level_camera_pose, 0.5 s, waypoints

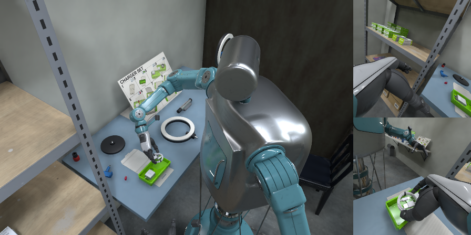R -114 959 786, 42 90 -8, -9 -4 -99, 37, tips 15 12 124, 15 83 125, 6 45 63. L -78 911 417, -29 49 82, 94 -1 34, 96, tips 15 12 123, 21 -106 124, 4 -106 125. Base. Camera 1037, -1 67 74, 100 1 0
R471740446542590492491496401037t500500500i500500500m500500500 L480728354471549582594499534096t500500500i500500500m500500500 B500500500

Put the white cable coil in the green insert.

R475750447540592503513498401022t501510499i502489500
